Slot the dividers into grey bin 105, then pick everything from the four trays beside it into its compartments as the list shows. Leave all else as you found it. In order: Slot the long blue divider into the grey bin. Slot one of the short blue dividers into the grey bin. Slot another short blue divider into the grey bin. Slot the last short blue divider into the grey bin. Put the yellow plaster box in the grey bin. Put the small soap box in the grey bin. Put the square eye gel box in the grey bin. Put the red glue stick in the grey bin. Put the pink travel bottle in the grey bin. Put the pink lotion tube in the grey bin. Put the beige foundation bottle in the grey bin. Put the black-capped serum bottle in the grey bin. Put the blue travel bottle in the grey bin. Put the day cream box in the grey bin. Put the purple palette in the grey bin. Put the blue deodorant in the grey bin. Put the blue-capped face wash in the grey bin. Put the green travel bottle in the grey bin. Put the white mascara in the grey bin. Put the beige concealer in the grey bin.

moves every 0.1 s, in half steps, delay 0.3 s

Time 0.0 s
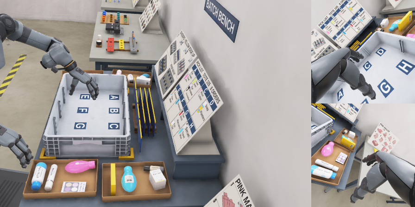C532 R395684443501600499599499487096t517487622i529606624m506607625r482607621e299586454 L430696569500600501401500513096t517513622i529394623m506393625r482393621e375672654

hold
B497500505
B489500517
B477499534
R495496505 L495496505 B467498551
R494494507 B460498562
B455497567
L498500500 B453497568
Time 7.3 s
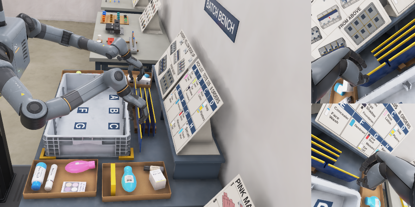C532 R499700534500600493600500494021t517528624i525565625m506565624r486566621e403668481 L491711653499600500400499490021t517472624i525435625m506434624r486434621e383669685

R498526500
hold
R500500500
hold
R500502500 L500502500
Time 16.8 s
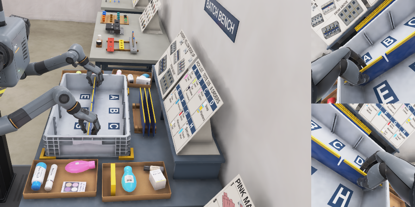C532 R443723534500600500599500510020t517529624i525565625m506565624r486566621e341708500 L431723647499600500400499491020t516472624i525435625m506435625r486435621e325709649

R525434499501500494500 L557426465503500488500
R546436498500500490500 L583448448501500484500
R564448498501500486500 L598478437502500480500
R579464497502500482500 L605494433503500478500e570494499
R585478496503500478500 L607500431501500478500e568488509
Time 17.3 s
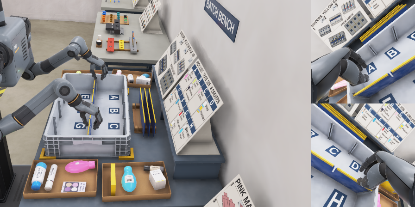C532 R448709534504600500599496510020t517529624i525565625m506565624r486566621e351708501 L443707640507600501401507491020t516472624i525435625m506435625r486434621e342710649

R587486494503500478500 L607502433501500478500e566486496
R585488494503500478500 L605502433501500476500e568482496
R581490495501500478500 L605502433501500476500e570478499
R573492495500502480500 L605502433501500476500e572476491
R556494498501502484500 L605506433501500478500e574470491
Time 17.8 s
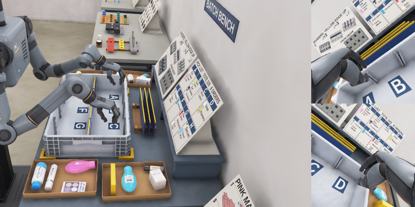C532 R471703533521598502597479510020t517529624i525565625m506565624r486566621e365707502 L472707623526596503404526491020t516472624i525435625m506435625r486434621e362707648

R539496498503500488500 L598512437501500478500e571464495
R521498498 L573522455502502482500e551470501
R506500499 L545530471501502488500e528484496
L519522488
L503510497
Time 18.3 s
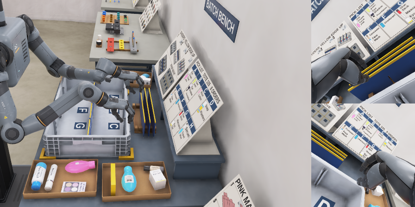C532 R485701532533594503594467509020t517529624i525565625m506565624r486566621e371706503 L498709607543590505410544492020t516472624i525435625m506435625r486434621e380699646

hold
L500502500
L500504500
L500518500
L500532498
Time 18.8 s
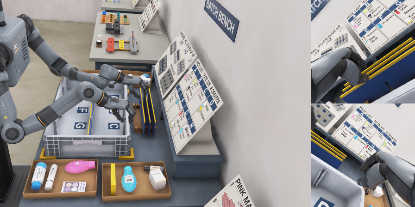C532 R485701532533594503594467509020t517529624i525565625m506565624r486566621e371706503 L501712605546589505411546492020t516472624i525435625m506435625r486434621e381698646

L498538498
L498536500
L500532500
L500524500
L500512500
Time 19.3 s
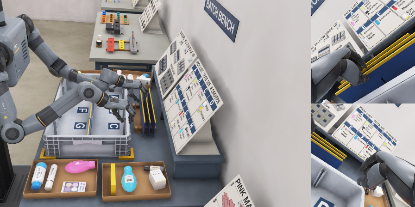C532 R485701532533594503594467509020t517529624i525565625m506565624r486566621e371706503 L501718605546589505411546492020t516472624i525435625m506435625r486434621e380699645

hold
L500500500
hold
Lt500495500i500504500m500503500r500503500
L502500500t500493500i499506500m500506500r500505500
L506500501t500493500i499506500r500505500
Lt500494500i499506500m500506500r500505500
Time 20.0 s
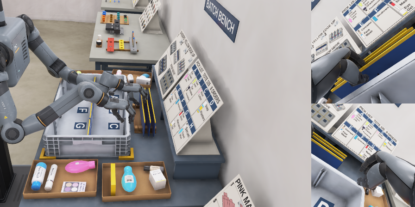C532 R485701532533594503594467509020t517529624i525565625m506565624r486566621e371706503 L501723605546589505411546492020t516471624i525435625m506435625r486435621e379700644

L502498500t500494500i499506500m500506500r500505500
Lt500494500i499507500m500506500r500505500
Lt500499499i500502499m500506499r500503500
Lt502486495i499508496m500503498r500502499
L502500500500500502500t504474489i499513494m500504497r500503499
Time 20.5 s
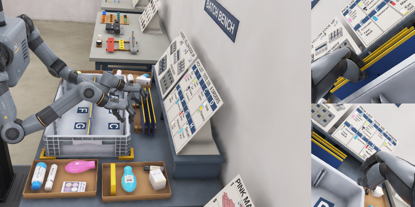C532 R485701532533594503594467509020t517529624i525565625m506565624r486566621e371706503 L501723605546589505411546492003t516463625i524443626m506444625r486442621e380700644

L504494501497500512500t505467485i499516493m500507496r500504498
L504488499496500526500e537474510
L506484499496500538500i499517493m500508496e557456512
L508478502496500546500e564448499
L506458501497500544500
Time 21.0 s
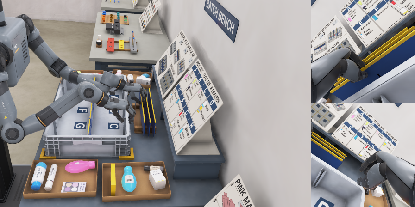C532 R485701532533594503594467509020t517529624i525565625m506565624r486566621e371706503 L502722605540592504409540492000t516461624i524446625m506445625r487444621e384697645

L498434498497500534500
L480404496498500518500
L462384496501504506500
L443388506500516500500
L431406516498530500500
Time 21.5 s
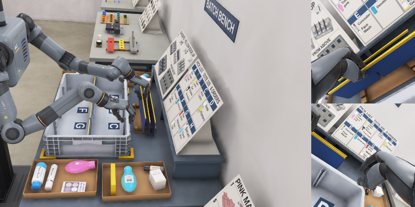C532 R485701532533594503594467509020t517529624i525565625m506565624r486566621e371706503 L501711605506600500401506491000t516461624i524446625m506446624r487445620e397686643

L424442529498546500500
R501500504 L425472535498556500500
R509502524498500498500 L428490538496560499500e451520565
R520504551499500496500 L431496536496562499500
R534506581501500494500 L431498536496562499500r500501500
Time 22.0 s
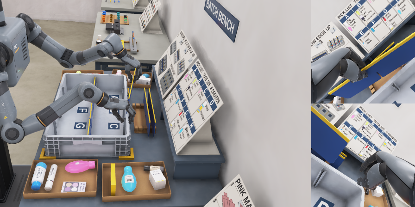C532 R485701532533594503594467509020t517529624i525565625m506565624r486566621e371706503 L487688607506600498401506512000t516461624i524446625m506446624r487445620e393687651

R541508601501500494500 L431500536496562499500
R545510612500500492500e550486542 L430500538496562501500
R544510616500500492500e555480530 L431498536496562501500
R545510614500500492500e560472525 L431498534496562501500
R545510614502500490500e563466528 L431500534495560503500
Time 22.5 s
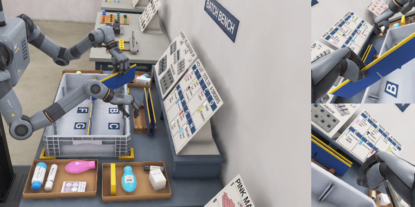C532 R493703551537593503592463509020t517529624i525565625m506565624r486566621e380705513 L466687617504600492427509567000t516461624i524446625m506446624r487445620e379691668

R545514612502500490500e565460531 L433502535495560503500e483486533
R542520607502498492500e566454527 L437506533497558503500e480470553
R532528579501498494500e551460517 L449512528497546503500e480464555
R519532545501500496500e525478516 L463518521497532503500e480472543
R508522518e508494510 L480514508500518502500e489484522
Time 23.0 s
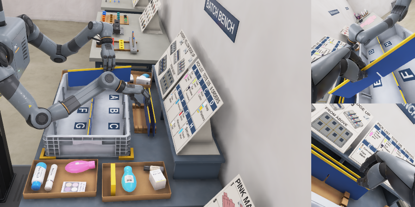C532 R505706581544590503589456509020t517529624i525565625m506565624r486566621e398695521 L447686625498599487474512596000t516461624i524446625m506446624r487445621e373688677

R501508504 L494506501500506502500
L500500500
hold
hold
hold
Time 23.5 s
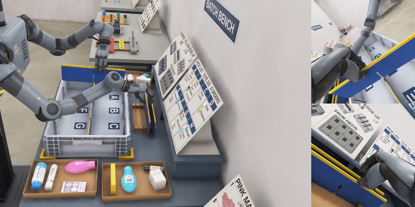C532 R509711590546589503588454509020t517529624i525565625m506565624r486566621e401692524 L441689629494599487495512599000t516461624i524446625m506446624r487445621e371684683

L500508500499494504500
L502516500497490505500
L502514500497492503500
hold
hold
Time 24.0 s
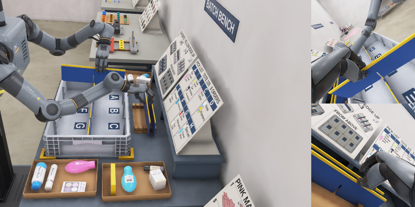C532 R509711590546589503588454509020t517529624i525565625m506565624r486566621e401692523 L441690629492599486490513599000t516461624i524446625m506446624r487445621e370685683

hold
R500516500 L502522498t506469485m500506497r500503499
R500532500e501500494 L504540499
R500540500e505496487 L506532499
R502534500e504496491 L508514502498500500500
R500528500e498500500 L502510500499500494500
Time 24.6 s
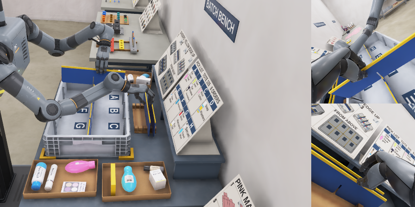C532 R509713590546589503588454509020t517529624i525565625m506565624r486566621e401692523 L441694629492599485489514598000t516461624i524446625m506446624r487445620e368686682

R500522500e496502501 L494514499500500490500
R498514500 L492520500502500490500
L492526500501500494500
R500500500502500500500 L496518499
hold
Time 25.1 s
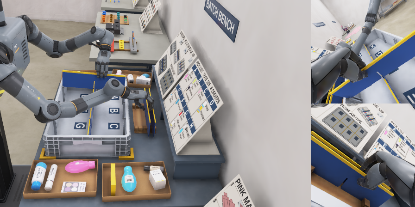C532 R509721590546589503588454509020t517529624i525565625m506565624r486566621e401692522 L441699629496599485490515598000t516461624i524446625m506446624r487445620e365688682

hold
hold
L498524500
L497552497500500498500
L497576497
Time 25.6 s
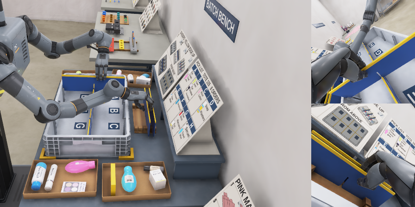C532 R509721590546589504588454509020t517529624i525565625m506565624r486566621e401692522 L441702629498599485490514598000t516461624i524446625m506446624r487445621e364689682

L498582500
L500570500
L500546500
L500522500
R500500500
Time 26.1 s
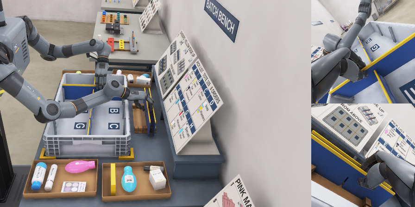C532 R509721590546589504588454509020t517529624i525565625m506565624r486566621e401692522 L440719629498599486490514599000t516461624i524446625m506446624r487445621e359692680

hold
hold
R504500501t500506500i500495500m500496500r501494500 Lt503484494i499508497m500503499r500501500
R506500501 Lt499500500i500501500m500501500r500501500
Rt500505500i499495500m500496500r501494500 Lt500501500i500499500m500499500r500499500
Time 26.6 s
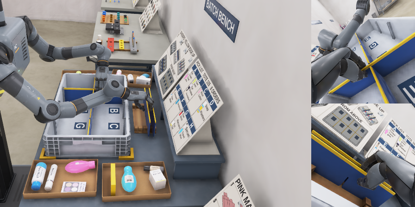C532 R509721590546589504588454509020t517529624i525565625m506565624r486566621e401692522 L440723629498599486490514599000t516461624i524447625m506446624r487445621e358693679

Rt500505500i499495500m500495500r501494500 L500502500t500501500i500498500m500498500r500498500
Rt500505500i499495500r501494500 Lt500501500i500498500m500497500r500497500
Rt500505500i499494500m500495500r501494499 Lt500502500i500497500m500497500r500497500
Rt500500499i499494499m500495500r500499499 Lt501508499i501492499m500492500r499492500
R502498498500500502500i500499499m500495500 L500496500i501491499m500492500r499492500
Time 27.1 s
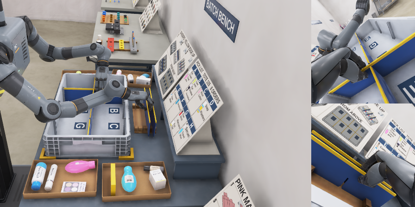C532 R510721590546589504588454509005t517536624i524557625m506558624r487557622e401692523 L440723629498599486490514599004t516464624i524444625m506444624r487443621e358693679

R504494499499500512500t500508498i500496499m500499500r500498499 L500478500i501494500m500495500r500495500
R506490499496500526500t502521494i499491497m500498498 L505458505500498500500t500502500
R506484501496500538500t504530488i499485494m500495496r500496499e538460521 L516438520498488500500
R508476502496500546500t504531486i499483492m500493496r500495498e553440520 L531432537496478499500
R506456501495500542500i499482492m500492496r500494498e551436519 L547448555496466499500
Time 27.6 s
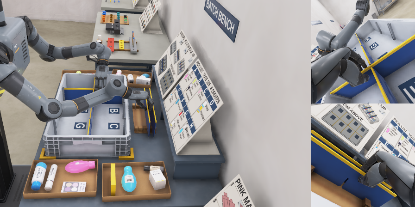C532 R510721590540591504591460509002t517536624i524554625m506555625r487556621e402691523 L440720629499599486490514599019t517471623i525435624m506435624r486435621e358693679

R498432502497500534500e541444519 L561474568494456499500
R480406500498500520500t505529486e524464501 L569490568495452497500
R462386496499498506500 L569498560495450497500
R445388482500486500500 L570498544495450495500
R431406469502470500500 L573498530497450495500
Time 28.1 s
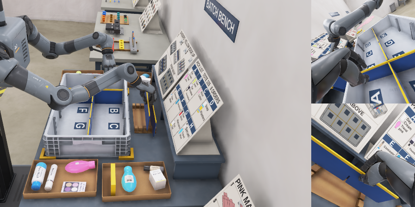C532 R510710590507600501599493510000t516539624i524553625m506554624r487553621e413678528 L452708642504598482463518591020t517472624i525435625m506435624r486435621e360690682

R425440457502454500500 L576500510497450495500
R427472451502442498500 L577502492497448493500
R427492449502438498500 L580502472499448494500e530522455
R429498450504438501500 L580502454499450494500e539524443
R429498450504438501500 L578500433500454492500e544524432
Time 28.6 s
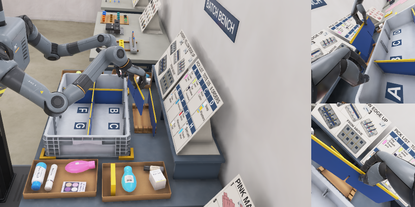C532 R493687584506600503593493535000t516539623i524553625m506554624r487553621e412678516 L472707651515597483427523564020t517472624i525435625m506435624r486435621e364691679

R431498450504438501500 L573500420500458492500
R429498450503438503500 L569500411501462494500
R429498450503438503500 L563500407501464494500
R431500452503438503500 L562500405501466494500
R431500452503438503500 L562500405501466494500e552482431
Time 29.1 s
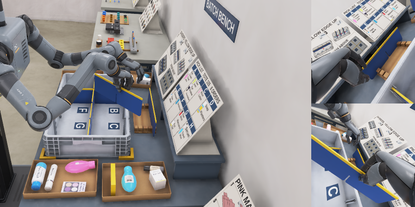C532 R474686571503600509559491580000t516539623i524553625m506554624r487553621e402684496 L493708636526596490408528528020t517472624i525435625m506435624r486435621e375696664

R433502453503440505500 L559504408501468494500e556466457
R436504455503442505500 L553512417502470492500e556458469
R448512464501454504500 L538522439501478494500e542466476
R463518473501468504500 L522526464501488496500e525478487
R480514488502482502500 L510518484500494498500e511490494
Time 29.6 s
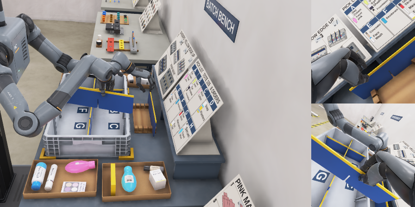C532 R453686558495599511502489599000t516539623i524553625m506554624r487553621e394683484 L511709611532595501405532497020t517472624i525435625m506435624r486435621e392690644

R493506496500494502500
hold
hold
R502510500501500506500 L502516498e503494507
R502520498502500511500 L506532499502502500500e506490511
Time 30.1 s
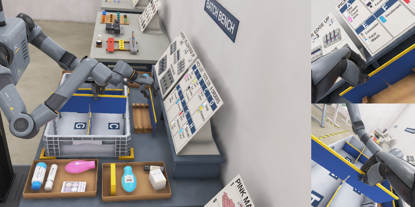C532 R448688554492599511487488598000t516539623i524553625m506554624r487553621e392684483 L514712606533594503406533491020t517472624i525435625m506435624r486435621e395687642

R504536499 L506540501e503496507
R504544501 L502536498e498502500
R506530501 L498528498
R506512499 L498522500
R502508500501500494500
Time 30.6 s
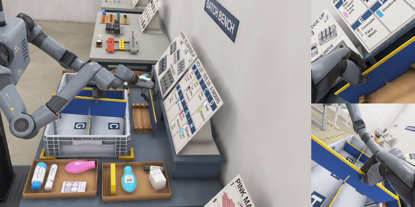C532 R449694554487598512487487598000t516539623i524553625m506554624r487553621e392685484 L515719607533594504406533492020t517472624i525435625m506435624r486435621e396686643

R496514501500500490500 L500506500
R492522498500500490500t506529486i498481491m500494497
R490524498
R494518499500500498500 L500498500
hold
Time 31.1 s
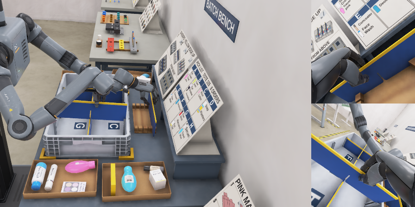C532 R449699554492599512486487598000t517539623i524553625m506554624r487553621e388687483 L515723606533594504406533492020t517472624i525435625m506435624r486435621e396687642

hold
hold
R498524500500500498500
R498550500
R498574502500500498500
R500582500
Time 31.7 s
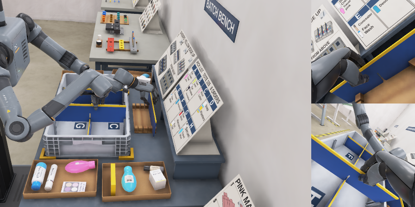C532 R448702554494599512486487598000t517539624i524553625m506554624r487553621e386688483 L515723606533594504406533492020t517472624i525435625m506435624r486435621e396687643

R500568500
R500544500
R500522500
hold
hold
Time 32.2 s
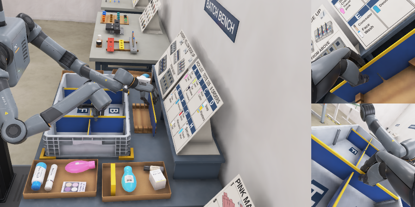C532 R448720554494599512486487598000t517539624i524553625m506554624r487553621e381692484 L515723606533594504406533492020t517472624i525435625m506435624r486435621e396687643

hold
Rt502515495i499490496m500497499r500498499 L502500500t500495500i500505500m500504500r500504500
Rt499500500i500499500m500499500r500499500 L502500500
Rt500499500i500501500m500501500r500501500 Lt500495500i500505500m500504500r500505500
R500502500t500499500i500502500m500502500r500502500 Lt500496500i499505500m500504500r500505500
Rt500499500i500502500m500503500r500503500 Lt500496500i500505500m500504500r500505500
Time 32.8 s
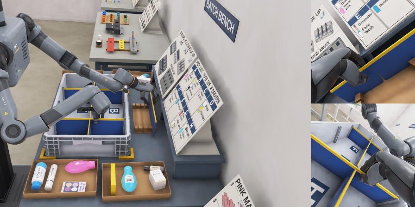C532 R448722554495599512486487598000t517538624i524554625m506554624r487553621e380692484 L515723606533594504406533492015t517469624i525438625m506437624r486437621e396687642

Rt500498500i500503500m500503500r500503500 Lt500496500i499506500m500505500r500505500
Rt500492499i501510499m500508500r499508500 Lt500496500i499506500m500505500r500505500
R498496500t500488499i501514500m500512500r499511500 L502498500500500502500t500501500i500502500m500505500r500501500
R500482500t500487500i501514500m500513501r499515500 L504494501497500512500t501494498i500505498m500501499r500501500
R503464495500504500500t500491500m500509501r499510500 L506486501497500524500t502482493i499510495m500502498r500502499
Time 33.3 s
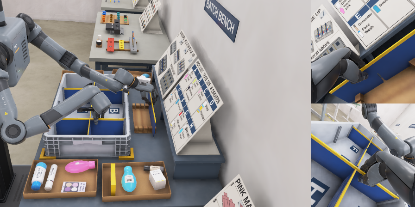C532 R448722554495599512486487598006t517535624i524557625m506558624r487557621e380692484 L515723606533594504406533492003t517464624i524445625m506444624r487444621e396687642

R509446479498512500500m500505500r499506500 L508474502496500536500t503471488i499515493m500505497r500504498e545444489
R512436462498520500500 L504458499497500540500t504470487i499516493m500506497r500504498e552428489
R519450443498532500500m500501500 L494428499498500528500t504472487e534446501
R524470425496542499500 L479404495i499517492m500507497
R526486420496546499500 L464390496500502502500i499518492
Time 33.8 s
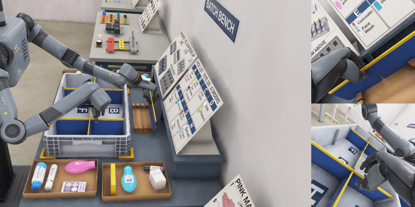C532 R449713551496599512492488599035t517521623i526573625m506572624r485573621e380690481 L516719607514599501401514491000t516462623i524447625m506446624r487446621e404676640

R526494420496546499500 L451388498500508500500
R528500420496544501500 L432412493500526500500
R530502420496544501500 L417440488498544498500
R528502418494546501500 L415468488498554498500
R528500420494546501500 L419486486496558499500e461524555
